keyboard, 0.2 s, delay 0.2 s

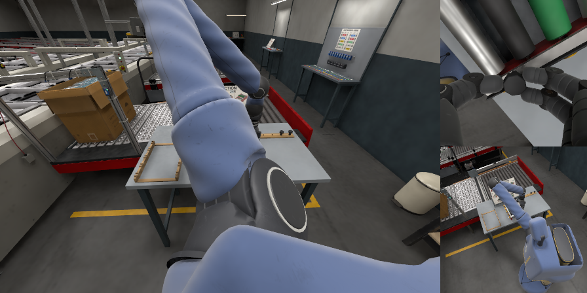R 150 552 667, 0 100 0, 55 0 84, 23, tips 0 -25 158, 15 21 160, -15 21 160. Base. Head -74 37. Camera 654, 0 60 80, 100 0 0

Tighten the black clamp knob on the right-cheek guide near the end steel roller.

> f1 e21 x18 thumb 0 1 0 index 0 -3 -1 middle 0 -2 -1
